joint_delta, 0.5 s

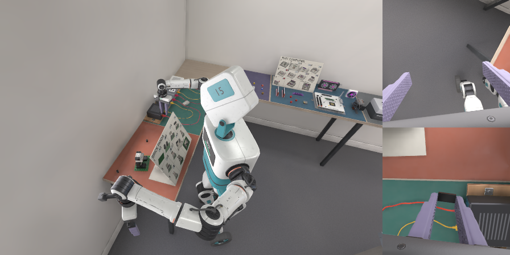R joints 96 98 -94 96 -90 94 -55, 318 -578 965, -2 1 -100, 80 -61 -2, 31. L joints 124 35 -111 71 -64 98 -147, 532 256 1148, 0 0 -100, 0 -100 0, 128. Torso joints 390. Base. Camera 400 601 2029, -17 -67 -73, -98 21 4

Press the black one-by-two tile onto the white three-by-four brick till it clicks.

R483383535585529515918497 B500500500
